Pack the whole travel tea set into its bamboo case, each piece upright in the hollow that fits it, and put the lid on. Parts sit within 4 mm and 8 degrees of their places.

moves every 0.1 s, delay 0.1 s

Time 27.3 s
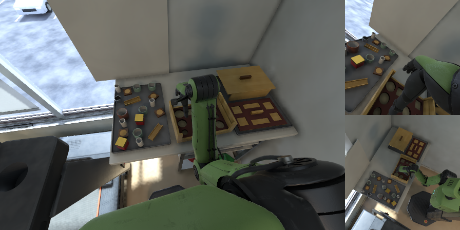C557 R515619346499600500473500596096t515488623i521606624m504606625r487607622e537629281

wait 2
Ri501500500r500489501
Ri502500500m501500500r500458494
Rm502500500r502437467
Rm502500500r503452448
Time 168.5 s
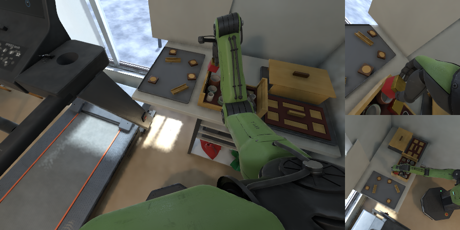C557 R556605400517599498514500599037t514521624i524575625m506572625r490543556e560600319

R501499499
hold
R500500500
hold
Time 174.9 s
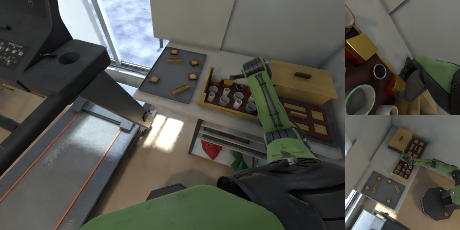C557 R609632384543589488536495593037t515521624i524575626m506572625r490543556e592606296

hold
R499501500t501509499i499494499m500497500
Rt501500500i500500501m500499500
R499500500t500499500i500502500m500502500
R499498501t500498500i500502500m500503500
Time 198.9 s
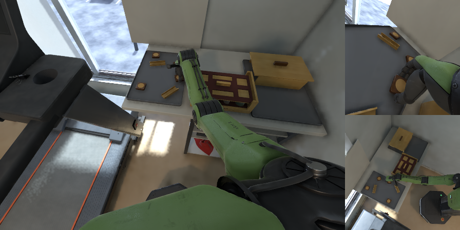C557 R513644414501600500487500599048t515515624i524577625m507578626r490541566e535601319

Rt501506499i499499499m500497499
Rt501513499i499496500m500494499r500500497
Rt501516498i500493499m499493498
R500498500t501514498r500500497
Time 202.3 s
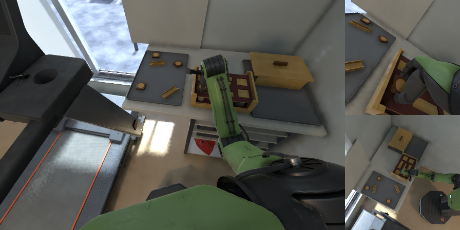C557 R541627379500600500523500597045t515516624i523575626m507577625r490542556e558620298

Rt500499500i500499500m500499500
R500500500t500498500i500501500m500501500
R501498500t500498500i500503500m500503500
R505489499500503500500t500498500i500504500m500504500
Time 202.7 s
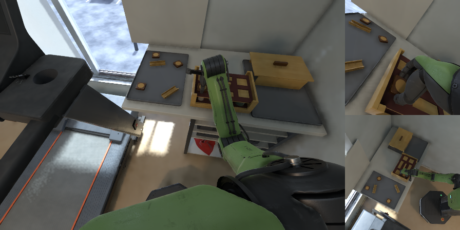C557 R541627379500600500523500597049t515513624i523576625m507578625r490542556e558620298

R513480498501507500500m500502500
R529479494500514499500t500499500i500503500r500499504
R545485492498520498500t500498500i500504500m500503500r500499505
R558491492498527498500r500499505
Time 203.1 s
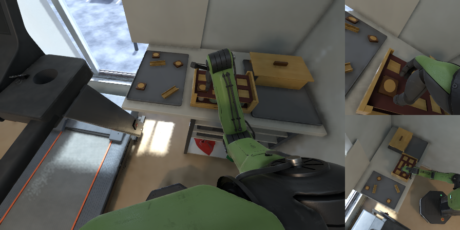C557 R550620377501600500537500593054t515512624i523581625m507581625r490542558e563617300

R565495493498530497500r500499506
R568497496499531497500r500499505
R569498499499531496500
R570498501499530496500r500500502
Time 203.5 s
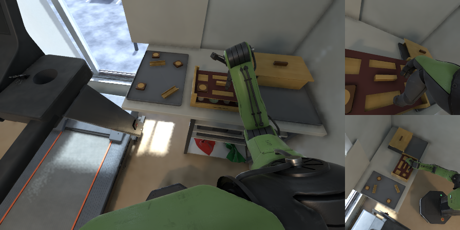C557 R576618375503600497572500569058t514510624i524583625m507584625r490540565e579610301

R569498501499528496500
R569498499498528497500
R569498496498529499500
R568498491497531500500
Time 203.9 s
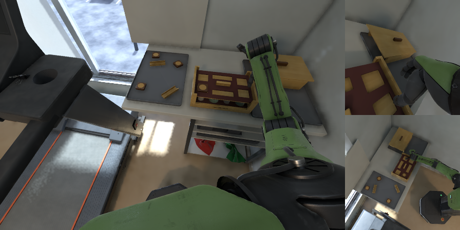C557 R605617376505600492594498533058t514510624i524583625m507584625r490540566e590600303

R567499486498531501500
R563499480498532501500
R558499475499532502500
R550499473500532502500
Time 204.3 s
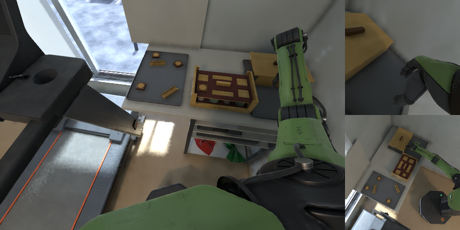C557 R633617370498599488599501487058t514510624i524583625m507584625r490540566e597589307

R543499472501532501500
R534499472502531500500
R526498474502528499500
R514499483501518499500
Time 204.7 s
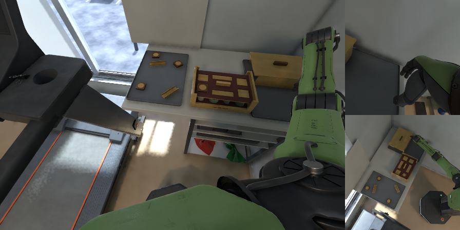C557 R649616359491599493583504444058t514510624i524583625m507584625r490540566e601579309

hold
hold
hold
hold
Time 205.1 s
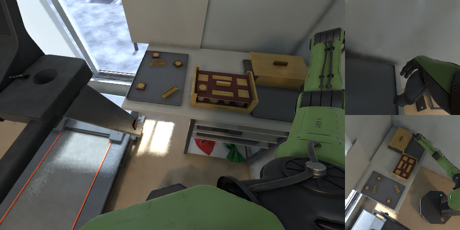C557 R652616356491599494577504436058t514510624i524583625m507584625r490540566e602576309

B501500501
B507500508
B519500520
R498500503 B534501534
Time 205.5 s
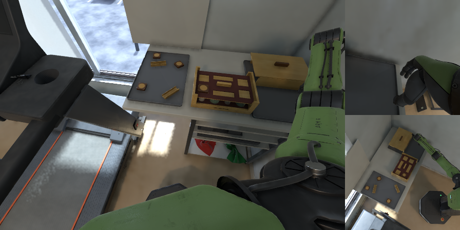C557 R652616356490599495577504436058t514510624i524583625m507584625r490540566e603576309

B547502546
B556503555
R497500502 B562503560
B563503561
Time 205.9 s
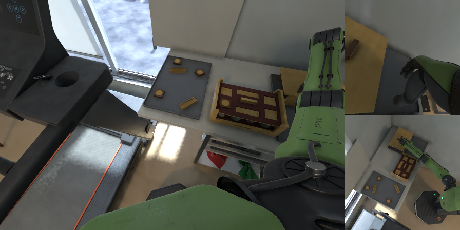C557 R651616356490599494577504436058t514510624i524583625m507584625r490540566e605576304

B562504561
B557503557
B550502548
B538502536
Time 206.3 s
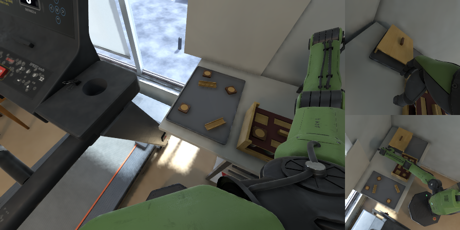C557 R651616356491599494577503436058t514510624i524583625m507584625r490540566e602576309

R502498497 B524501525
B510501510
R503498496 B502501508
B499501520
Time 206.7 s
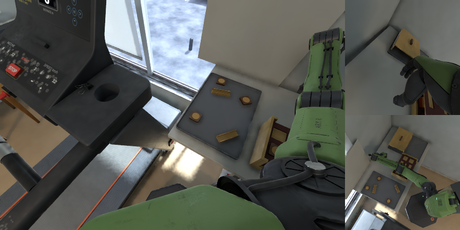C557 R652616356491599494577503436058t514510624i524583625m507584625r490540566e603576309

B499501538
R497501504 B500501553
R496500503 B500501563
B500500570
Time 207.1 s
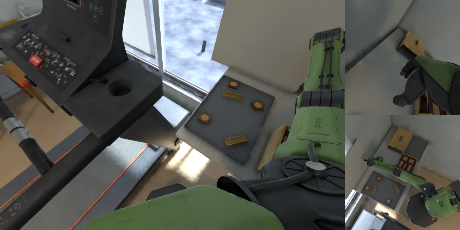C557 R652616356491599494577504436058t514510624i524583625m507584625r490540566e604576307

R499499499500500500500 B500500574
B500500575
B500500571
B500500564
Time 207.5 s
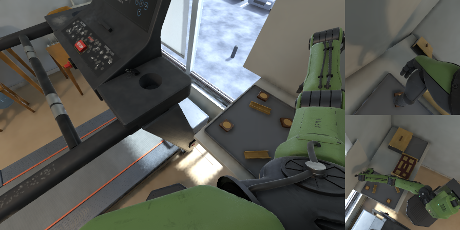C557 R651616356490599494577504436058t514510624i524583625m507584625r490540566e604576307

B500500554
R501500499 B500500541
B500500527
R502500499
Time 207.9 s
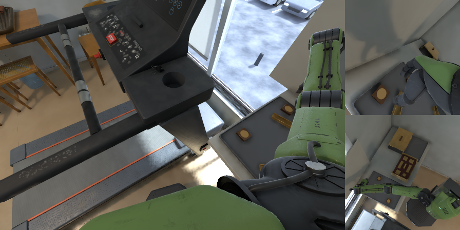C557 R651616356491599494577503436058t514510624i524583625m507584625r490540566e602576309

R502499498
hold
hold
R499500501
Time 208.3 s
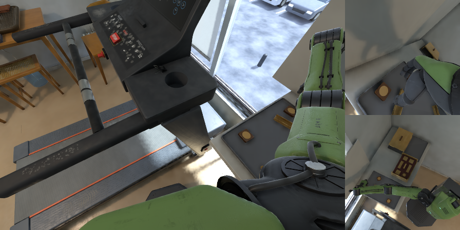C557 R652616356491599494577504436058t514510624i524583625m507584625r490540566e602576310

hold
hold
hold
R501507500500501500500
R502518500501502500500
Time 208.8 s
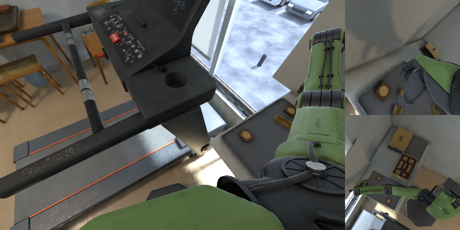C557 R652616356491599494577504436058t514510624i524583625m507584625r490540566e602576309

R502534500501504497500
R501545500502506493500
R500544499503506492500
R499534499503504494500
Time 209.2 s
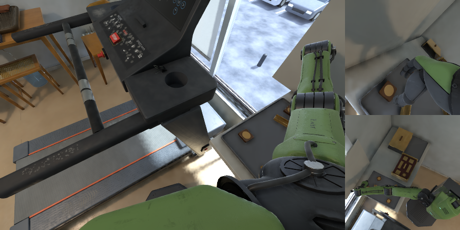C557 R653629356495600496573502432058t514510624i524583625m507584625r490540566e600580310

R499518499502502497500
R499506500
hold
hold
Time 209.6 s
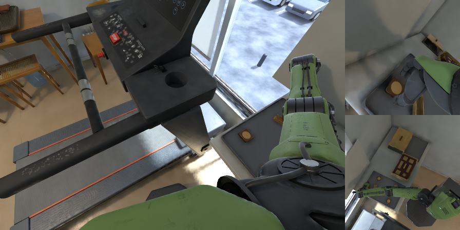C557 R653638356500600499570500429058t514510624i524583625m507584625r490540566e598583310

hold
R502503500
R503507501501499500500
R502509501501499500500
R501509501501499500500t501504500i500496500m499496500
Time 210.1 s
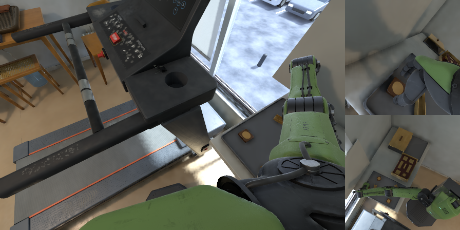C557 R653640356500600500571500430058t514510624i524583625m507584625r490540566e598583310

R500509500t501505500i500495500m499495500
R500509500500499500500t500505500i500495500m500495500
R500506500t500504500i500495500m500495500
R500503500t500499500i500495500m500495500
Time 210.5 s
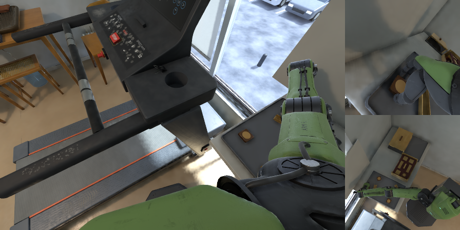C557 R654644356500600501572501431049t515514624i524579625m506578625r490540566e597584310

Ri500501500m500495500
Rt500504500i500499500m500499500
Rt501512499i500496499m500499499r500500498
Rt501517498i499493499m500497499r500500497
R500498500m500494499r500500497
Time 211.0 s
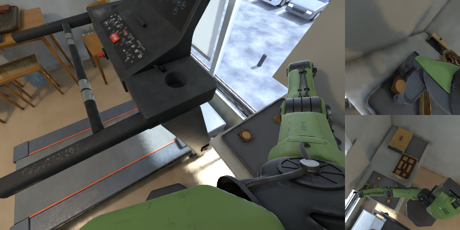C557 R654644356500600501572501431047t515515625i524577625m506576625r490540566e597584310

R500490500t501515498i499491499m500492499r500500497
R500479500499501501500m500492498r500500497
R500467501499501503500r500500497
R500458500498500504500r500500497
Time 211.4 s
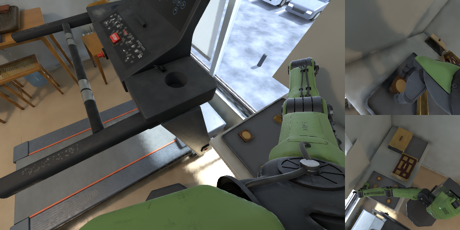C557 R654640356499600500572501430045t515516624i523577625m506576625r490540562e598583310

R500453500498498504500
R500453499498496504500r500501497
R500459499499495504500
R500468500499495503500
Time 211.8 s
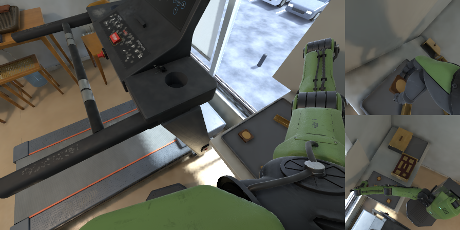C557 R654622356494600497573503432045t515516625i523576625m506575625r490541558e601577310

R499483500r500501499
R500494500
R500500500500500500500
hold
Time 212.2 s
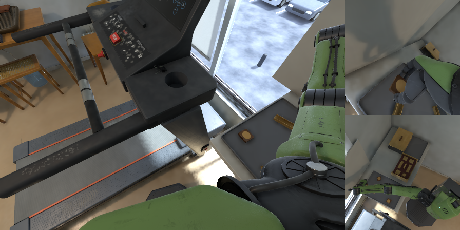C557 R653613356491600497576505435045t515516625i523576625m506575625r490542556e603575309

hold
hold
B498500498
B491500493
B481500486
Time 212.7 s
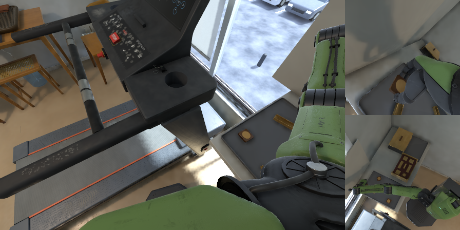C557 R654614356491600496576504436045t515516625i523576625m506575625r490542556e603574309

B470501479
R502498496 B461501472
B453501467
B445502462
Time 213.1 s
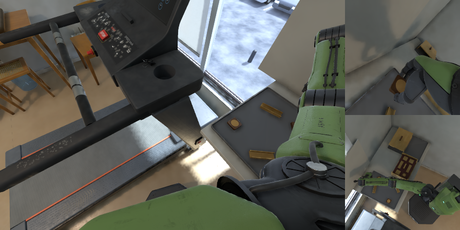C557 R654614356491600496576504435045t515516625i523576625m506575625r490542556e601575312

R500499499 B439502457
B434503453
B431503451
B430503449
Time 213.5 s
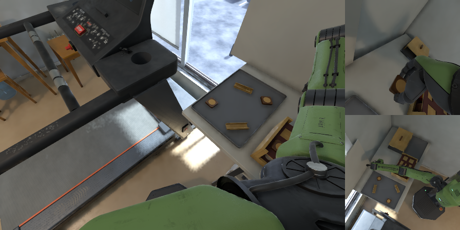C557 R654614356491600496576504435045t515516625i523576625m506575625r490542556e600574314

R499499500 B429503450
B431503450
B434503453
B438503456
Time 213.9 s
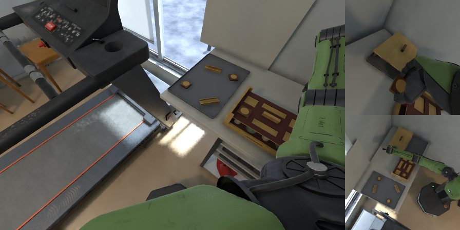C557 R654613356491600497576505435045t515516625i523576625m506575625r490542556e601574314

B444502460
R498500501 B452502466
B460501472
B469501478
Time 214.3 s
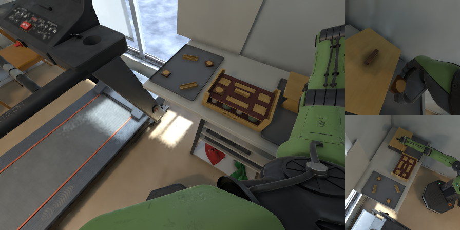C557 R654613356491600497576505435045t515516625i523576625m506575625r490542556e601574313

B478501485
R498500502 B489501492
hold
hold
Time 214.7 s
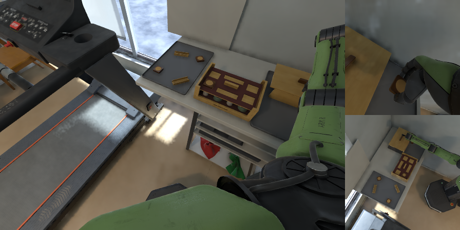C557 R653613357491600497576505436045t515516625i523576625m506575625r490542556e603574310

hold
hold
R500498500500499500500 B500500500
R498495507502496497500
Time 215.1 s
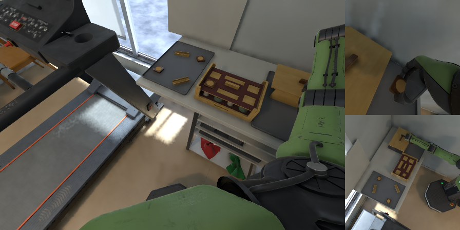C557 R653613356491600497576505436045t515516625i523576625m506575625r490542556e603575309

R494493515503491495500
R483495523503485495500
R470499528502479496500
R456502531501474497500
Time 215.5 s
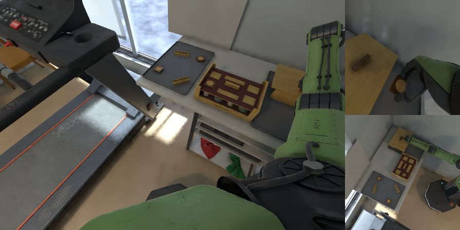C557 R649611364497600500586502449045t515516625i523576625m506575625r490542556e602577309

R448503531500471499500
R443504529500470500500
R441504526500469501500
R442504524500469502500
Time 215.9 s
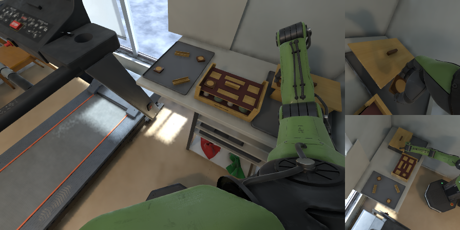C557 R627613375500600499599500489045t515516625i523576625m506576625r490542556e597587308

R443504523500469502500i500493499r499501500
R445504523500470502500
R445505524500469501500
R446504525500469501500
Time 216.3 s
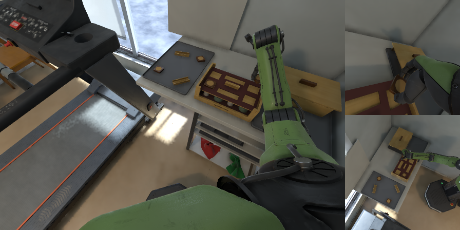C557 R604615384499600498594502533045t515516625i524576625m507576625r489543556e589596309

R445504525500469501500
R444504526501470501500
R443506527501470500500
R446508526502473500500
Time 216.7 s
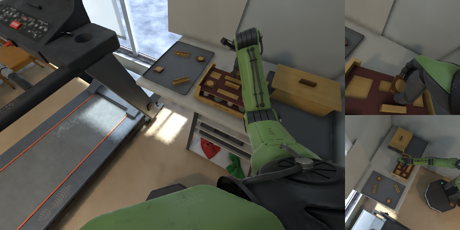C557 R581617394499600498570502571045t515516625i524576625m507576625r489543556e577601312

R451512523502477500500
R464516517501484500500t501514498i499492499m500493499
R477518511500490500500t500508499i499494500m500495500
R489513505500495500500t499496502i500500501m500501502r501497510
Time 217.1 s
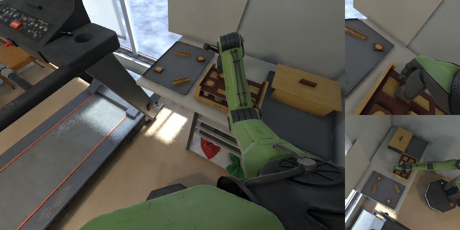C557 R563622402500600499546501589021t516531622i523567624m506567623r489543556e565604314

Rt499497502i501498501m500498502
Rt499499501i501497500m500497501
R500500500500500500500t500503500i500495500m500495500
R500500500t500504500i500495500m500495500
